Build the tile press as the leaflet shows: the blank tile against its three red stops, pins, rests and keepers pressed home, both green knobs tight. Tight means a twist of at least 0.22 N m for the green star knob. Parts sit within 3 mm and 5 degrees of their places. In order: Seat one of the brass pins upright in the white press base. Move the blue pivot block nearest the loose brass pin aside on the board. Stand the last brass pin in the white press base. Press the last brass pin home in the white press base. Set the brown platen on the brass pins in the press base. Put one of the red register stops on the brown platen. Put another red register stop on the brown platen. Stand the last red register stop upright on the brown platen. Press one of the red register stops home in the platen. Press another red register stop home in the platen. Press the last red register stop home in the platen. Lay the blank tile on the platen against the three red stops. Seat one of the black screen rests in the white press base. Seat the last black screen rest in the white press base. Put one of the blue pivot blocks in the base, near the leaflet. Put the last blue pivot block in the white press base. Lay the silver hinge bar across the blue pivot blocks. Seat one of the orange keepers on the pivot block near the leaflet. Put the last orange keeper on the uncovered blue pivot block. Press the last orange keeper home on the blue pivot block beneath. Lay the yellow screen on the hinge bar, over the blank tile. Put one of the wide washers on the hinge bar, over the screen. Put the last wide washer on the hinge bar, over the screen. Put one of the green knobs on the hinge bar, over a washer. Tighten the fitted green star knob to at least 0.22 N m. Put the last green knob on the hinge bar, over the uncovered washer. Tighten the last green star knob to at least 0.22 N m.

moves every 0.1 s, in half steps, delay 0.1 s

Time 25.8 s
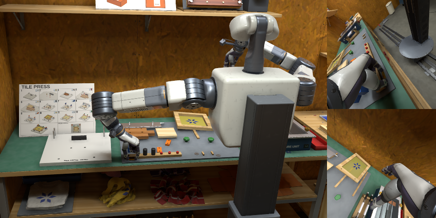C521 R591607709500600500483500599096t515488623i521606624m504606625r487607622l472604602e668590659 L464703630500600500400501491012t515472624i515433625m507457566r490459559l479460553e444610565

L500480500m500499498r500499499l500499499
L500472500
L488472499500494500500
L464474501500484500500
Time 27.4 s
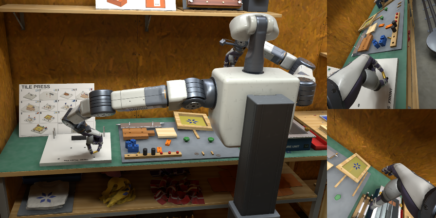C521 R591607709500600500483500599096t515488623i521606624m504606625r487607622l472604602e668590659 L417694630500600500431500427012t515472624i515433625m507455564r490458558l478459552e443606560

L427514498500468500500
L445516499500474500500
L466516500499484503500
L485516501
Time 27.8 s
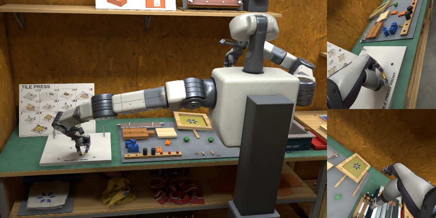C521 R591607709500600500483500599096t515488623i521606624m504606625r487607622l472604602e668590659 L404697629501600500447501415012t515472624i515433625m507455564r490458558l478459552e444611565

L496514500
L500512500500500500500
L500510500
hold
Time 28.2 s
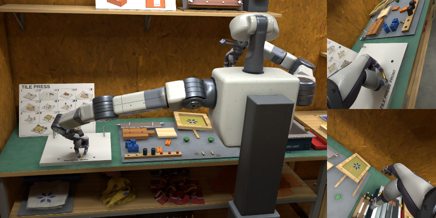C521 R591607709500600500483500599096t515488623i521606624m504606625r487607622l472604602e668590659 L403699629500600500449500414012t515472624i515433625m507455564r490458558l478459552e445614567

L500504500
hold
hold
L500500500
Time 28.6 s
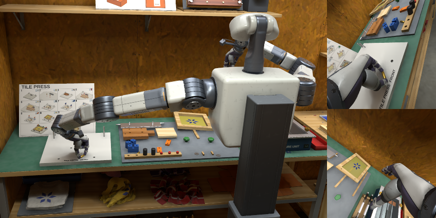C521 R591607709500600500483500599096t515488623i521606624m504606625r487607622l472604602e668590659 L403700629500600500449500414012t515472624i515433625m507455564r490458558l478459552e445615568

hold
Lt500494499i501506499
Lt500498500i500502500
L500498500t500501500i500499500
Lt500503500i500497500
L500496500t500505500i500495500
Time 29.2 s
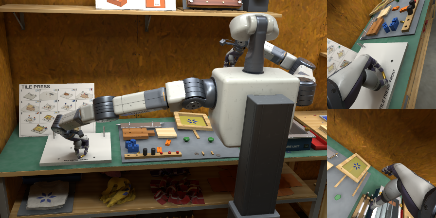C521 R591607709500600500483500599096t515488623i521606624m504606625r487607622l472604602e668590659 L403700629500600500449500414014t515473625i515432626m507455564r490458558l478459552e445615567

Lt500507500i500494500m500501504r500500502l500501503
L500496500i500497500m500501507l500501504
Lt500503500m500501507r500501506l500501503
Lm500500506
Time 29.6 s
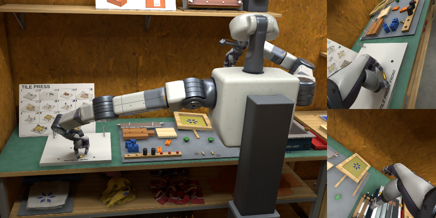C521 R591607709500600500483500599096t515488623i521606624m504606625r487607622l472604602e668590659 L403699629500600500449500414022t515479625i515427625m507457568r490458559l478460555e445614567

Lr500501505l501500502
Lr500500502
Lr500500502
L500494500l500500502
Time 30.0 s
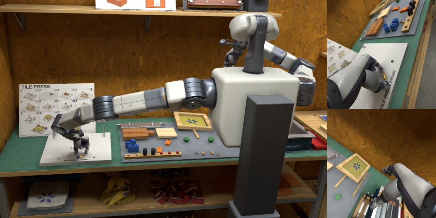C521 R591607709500600500483500599096t515488623i521606624m504606625r487607622l472604602e668590659 L403699629500600500449500414023t515480625i515427625m507457574r490460565l479460557e445614567

L500482500
L497474499501498502500
L498474496500494504500l500501501
L497478495499490507500
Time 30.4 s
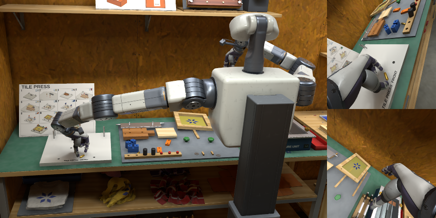C521 R591607709500600500483500599096t515488623i521606624m504606625r487607622l472604602e668590659 L403696629499600500449500414023t515480625i515427625m507457574r490460566l478460559e444612565

L499484494497490506500
L497490495497494504500
hold
hold
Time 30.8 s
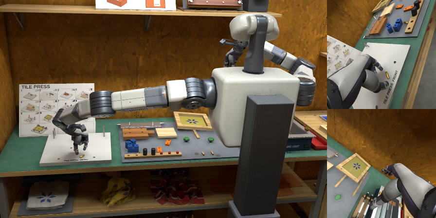C521 R591607709500600500483500599096t515488623i521606624m504606625r487607622l472604602e668590659 L402693628496600499454497411023t515480625i515427625m507457574r490460566l478461560e443607560

hold
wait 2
Lt500503500i500495501
Lt500513501i499484501
Lt500524500i500474500
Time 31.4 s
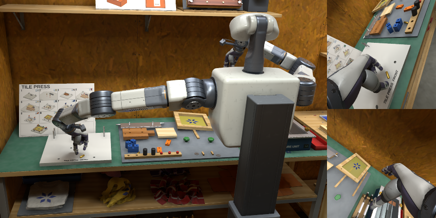C521 R591607709500600500483500599096t515488623i521606624m504606625r487607622l472604602e668590659 L402693628496600499454497411026t515482625i515424626m507457574r490460566l478461560e443607560

Lt500527498i500474497
Lt500520497
hold
hold
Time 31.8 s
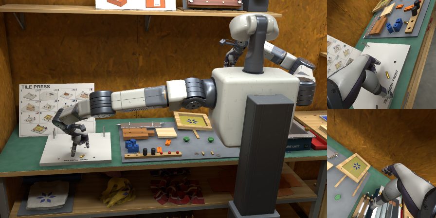C521 R591607709500600500483500599096t515488623i521606624m504606625r487607622l472604602e668590659 L402693628496600499454497411067t515510623i515398625m507457574r490460566l478461560e443607560

hold
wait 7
L500500500501498502500t500498501i500501500
L502500499498492505500t500485501i500511500
L503500501497484511500t500483499
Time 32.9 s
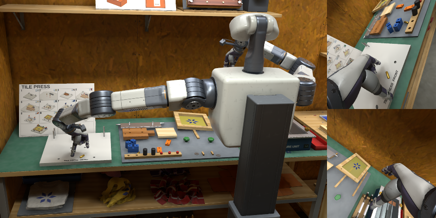C521 R591607709500600500483500599096t515488623i521606624m504606625r487607622l472604602e668590659 L402693628495600499455497411067t515511623i515401626m507457574r490460566l478461560e443607560

L503502501496476518500i500507499
L503502501493470522500t500492493i500509488
L504504500492468524500t501490486i501512482
L505502504493466526500t501490486i501510484
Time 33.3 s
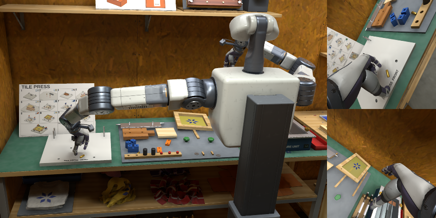C521 R591607709500600500483500599096t515488623i521606624m504606625r487607622l472604602e668590659 L402693628484598493471489405041t515492620i515416620m507457574r490460566l478461560e442601555

L504502503495466525500t501489489i501509492
L504502503496468522500t501489495i501510498
L504504503493468522500t501492498i502511500
L502504504494468523500t501491500i501505500
